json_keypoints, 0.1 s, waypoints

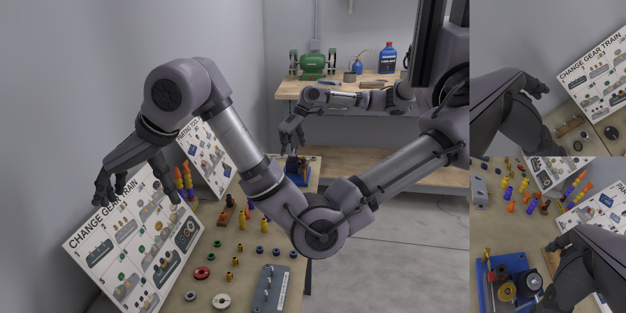R 453 -419 129, -2 0 -100, 72 70 -1, 68, tips 15 -11 123, 25 101 126, 5 44 74, -11 40 66, -27 38 60. L 593 425 437, 0 0 -100, -100 0 0, 96, tips 15 12 123, 26 -105 124, 5 -106 125, -16 -106 122, -40 -102 103. Base. Camera 272 868 759, 28 -85 -45, -96 -28 -8
{"right": {"points": [455.7, -418.6, 248.5, 421.8, -449.2, 129.2, 484.8, -388.0, 127.9], "thumb": [15.4, -10.6, 123.3], "index": [25.4, 100.9, 125.9], "middle": [5.0, 43.7, 73.9], "ring": [-11.3, 40.1, 65.8], "little": [-27.0, 37.6, 59.5]}, "left": {"points": [592.6, 424.6, 556.6, 534.6, 424.6, 436.5, 650.6, 424.6, 436.6], "thumb": [15.0, 12.0, 123.1], "index": [25.9, -105.4, 124.4], "middle": [5.0, -106.2, 125.3], "ring": [-16.1, -106.4, 121.7], "little": [-39.7, -102.0, 103.2]}, "base": [0.0, 0.0, 0.000]}

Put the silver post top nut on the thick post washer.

{"right": {"points": [456.1, -420.8, 249.5, 423.2, -450.4, 130.1, 484.2, -391.3, 128.9], "thumb": [15.4, -4.1, 124.8], "index": [25.4, 101.5, 126.0], "middle": [5.0, 43.9, 72.5], "ring": [-11.6, 40.3, 64.7], "little": [-27.3, 37.5, 59.0]}, "base": [-0.1, 0.0, -0.001]}
